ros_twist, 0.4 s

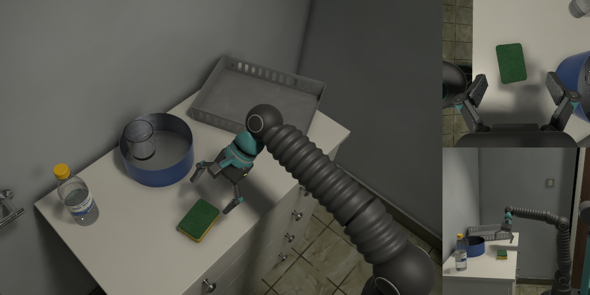R 510 94 897, 15 57 -81, 98 3 20, 96. Camera 157 412 1720, 42 -43 -80, -71 -71 0

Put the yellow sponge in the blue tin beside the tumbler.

twist: {linear: {x: -0.019, y: 0.001, z: -0.006}, angular: {x: 0.00, y: -0.03, z: 0.11}}
gripper: {position: 0.096}
